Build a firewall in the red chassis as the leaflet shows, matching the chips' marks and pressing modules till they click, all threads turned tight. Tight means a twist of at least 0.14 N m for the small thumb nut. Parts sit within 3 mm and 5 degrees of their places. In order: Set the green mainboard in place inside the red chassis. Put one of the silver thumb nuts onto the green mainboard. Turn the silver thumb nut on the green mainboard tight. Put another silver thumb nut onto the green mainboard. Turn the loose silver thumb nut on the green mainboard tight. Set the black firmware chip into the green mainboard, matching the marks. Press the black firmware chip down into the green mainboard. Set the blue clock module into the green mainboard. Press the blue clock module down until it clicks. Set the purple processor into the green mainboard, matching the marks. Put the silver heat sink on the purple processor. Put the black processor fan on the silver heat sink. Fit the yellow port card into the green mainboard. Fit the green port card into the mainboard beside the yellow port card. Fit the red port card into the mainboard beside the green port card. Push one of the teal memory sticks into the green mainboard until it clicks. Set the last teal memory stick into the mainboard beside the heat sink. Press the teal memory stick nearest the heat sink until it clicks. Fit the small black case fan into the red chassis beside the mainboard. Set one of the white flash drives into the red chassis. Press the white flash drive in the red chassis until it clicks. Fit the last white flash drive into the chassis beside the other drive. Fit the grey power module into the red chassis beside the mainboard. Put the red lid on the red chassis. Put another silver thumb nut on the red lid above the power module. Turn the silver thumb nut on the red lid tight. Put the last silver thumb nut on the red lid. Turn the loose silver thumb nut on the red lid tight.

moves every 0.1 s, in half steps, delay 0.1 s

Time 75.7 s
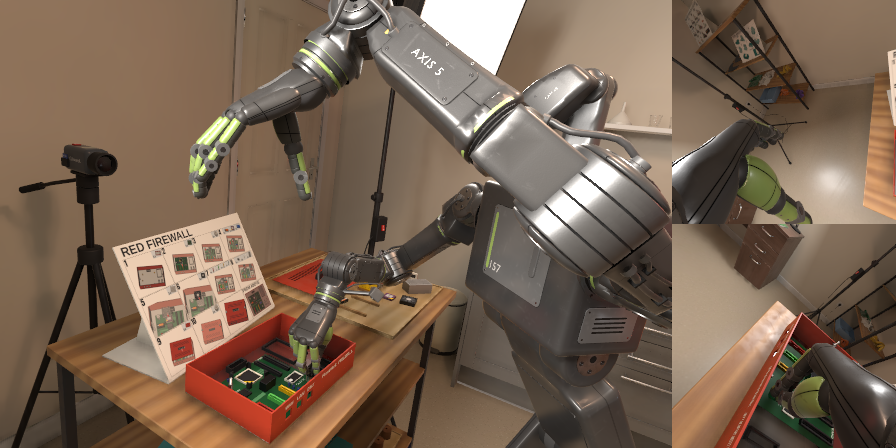C515 R503629441500600500435500424000t512544624i523545624m506553624r490542557l478542552e557603521 L480522370500600500597500524096t515512623i521394624m504394625r487393622l472396602e556513335

R503512503501620499500
R503510503501620499500
R503510503501620499500
R503510503501594499500
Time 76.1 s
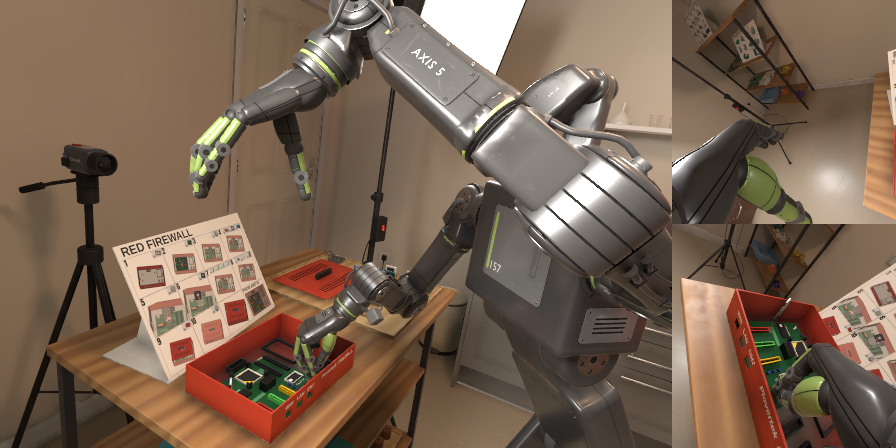C515 R503629441500600499400500501000t512544624i523545624m506553624r490543556l478542551e564615497 L480522369500600500597500524096t515512623i521394624m504394625r487393622l472396602e555513335

R504510504501548499500
R504510504501516499500
hold
hold
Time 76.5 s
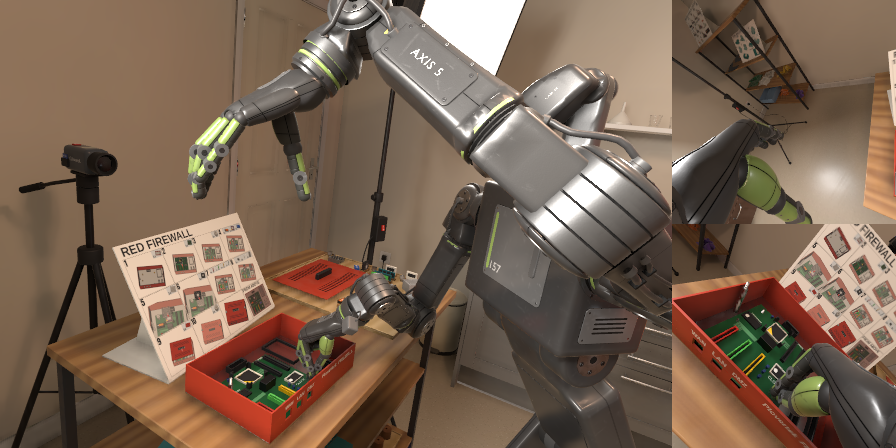C515 R503629441500600500405500533000t512544624i523545624m506553624r490543556l478542551e564616490 L480522369500600500597500524096t515512623i521394624m504394625r487393622l472396602e556513335

R504502507
R504496507500494500500
R503494506500452500500e494490557
R500496506499408499500t503505498i499501500m500497499r500500501l501499501
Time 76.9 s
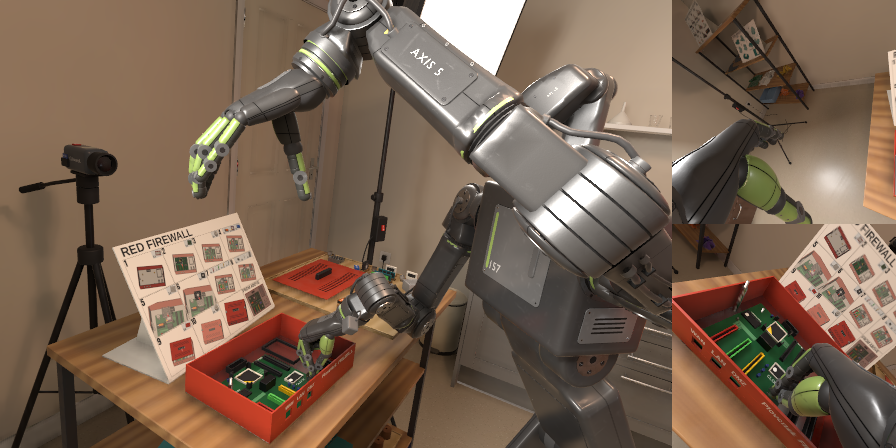C515 R503629441500600500403500526000t513545624i523546624m506553625r490543556l478542551e564616495 L479522369500600500597500524096t515512623i521394624m504394625r487393622l472396602e556513335

R500496506497388500500r500499502l501499502
R500496506497384500500t503506498m500496499r500499503
R500496503497384500500t504510497i500499499m500495498r500500501
R497496503497384500500i500499499l500500499
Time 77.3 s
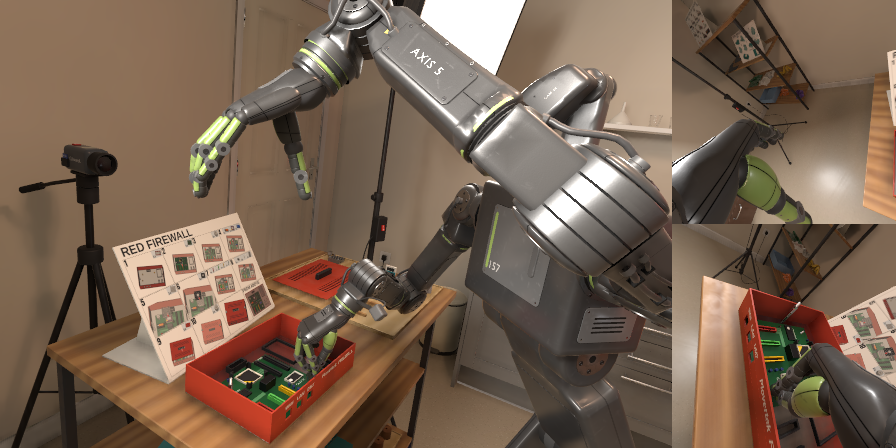C515 R503629442501600502416502446000t512543624i522546624m506552625r490542559l479541553e558605519 L480522370500600500597500524096t515512623i521394624m504394625r487393622l472396602e556513335

R496496502497388500500t503506498i500501500m500498499r499501498
R494496500496390499500t503502499i501503501m501500500r499500500l500499500
R496496499496388499500t502502499i501504501m500500501r500499503l501499503e439462487
R496496499497384500500m500500501
